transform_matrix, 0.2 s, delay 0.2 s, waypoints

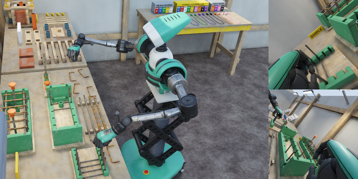R 577 -301 240, 26 51 -82, 37 73 57, 9, tips 18 30 106, 18 64 108, 6 43 74, -10 40 66, -21 39 60. L 501 454 117, 19 2 -98, -98 -6 -19, 0, tips 17 -36 106, 19 -54 108, 7 -43 70, -10 -40 62, -21 -39 56. Base. Camera 696 1618 1284, -25 -80 -55, -97 25 7
right matrix: -0.895 0.366 0.257 0.577 0.447 0.733 0.513 -0.301 -0.001 0.573 -0.819 0.240; gripper: 0.009; thumb: 0.018 0.030 0.106; index: 0.018 0.064 0.108; middle: 0.006 0.043 0.074; ring: -0.010 0.040 0.066; little: -0.021 0.039 0.060
left matrix: 0.066 -0.980 0.186 0.501 -0.998 -0.064 0.018 0.454 -0.006 -0.187 -0.982 0.117; gripper: 0.000; thumb: 0.017 -0.036 0.106; index: 0.019 -0.054 0.108; middle: 0.007 -0.043 0.070; ring: -0.010 -0.040 0.062; little: -0.021 -0.039 0.056
base: 0.000 0.000 0.000

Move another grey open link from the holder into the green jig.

right matrix: -0.895 0.367 0.255 0.577 0.447 0.737 0.508 -0.301 -0.002 0.568 -0.823 0.239; index: 0.018 0.064 0.107; middle: 0.007 0.043 0.074
left matrix: 0.061 -0.981 0.184 0.501 -0.998 -0.058 0.021 0.454 -0.009 -0.185 -0.983 0.118; thumb: 0.021 -0.057 0.092; index: 0.023 -0.034 0.092; middle: 0.007 -0.043 0.069; ring: -0.010 -0.040 0.061; little: -0.019 -0.036 0.058
base: 0.000 0.000 0.001
